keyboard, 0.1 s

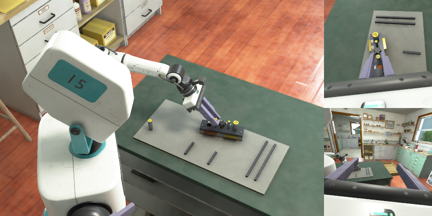R -71 897 536, 73 7 68, 68 8 -73, 128. L 151 1283 1246, 59 79 -18, -28 0 -96, 23. Base. Camera 1363, -3 70 72, 100 5 0

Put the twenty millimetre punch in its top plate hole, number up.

L> a4 r6 w2 z10
